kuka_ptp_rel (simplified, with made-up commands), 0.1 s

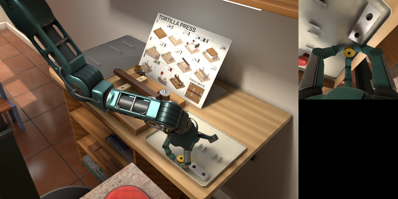R joints 71 30 61 39 -75 109, 323 -441 20, 0 0 -100, -100 8 0, 36, tips 0 -26 152, 22 13 152, -23 13 153. Torso joints 788. Base. Camera -172 -780 723, 57 55 -61, 69 -72 -1

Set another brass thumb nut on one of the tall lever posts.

PTP_REL {A1 0.00, A2 -0.04, A3 0.10, A4 0.00, A5 -0.04, A6 0.02}
GRIP(26.4)
SET_thumb({thumb_x 0.0, thumb_y 1.0, thumb_z 0.0})
SET_index({index_x -1.0, index_y -0.5, index_z 0.0})
SET_middle({middle_x 1.0, middle_y -0.5, middle_z 0.0})
